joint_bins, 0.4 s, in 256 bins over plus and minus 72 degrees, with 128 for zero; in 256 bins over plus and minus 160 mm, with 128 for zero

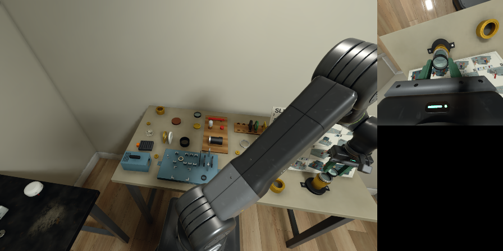R joints 52 50 72 -1 57 -43, 362 -499 141, 0 -1 -100, 15 99 -1, 40. Torso joints 526. Base. Camera -88 11 751, 70 12 -70, 17 -99 0

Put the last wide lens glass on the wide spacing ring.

128 128 128 128 128 128 3 128 128 128 128
